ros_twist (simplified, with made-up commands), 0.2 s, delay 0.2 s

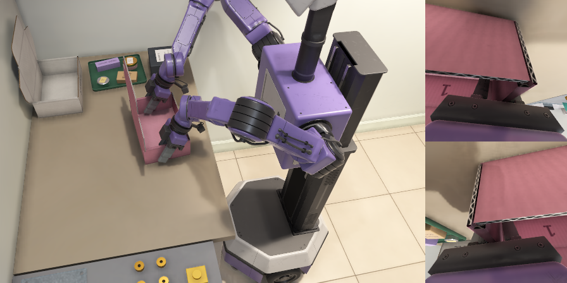R 518 -220 26, 51 2 -86, -11 99 -5, 29. L 493 13 26, 50 11 -86, -11 99 6, 29. Base. Camera 526 818 1047, -16 -62 -77, -98 20 4

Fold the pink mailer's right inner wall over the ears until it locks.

right_twist: {linear: {x: -0.048, y: -0.034, z: 0.218}, angular: {x: -0.01, y: 0.36, z: -0.01}}
right_gripper: {position: 0.032}
left_twist: {linear: {x: -0.064, y: 0.007, z: 0.212}, angular: {x: -0.09, y: 0.27, z: -0.12}}
left_gripper: {position: 0.029}
cmd_vel: {linear: {x: 0.000, y: 0.000}, angular: {z: 0.00}}
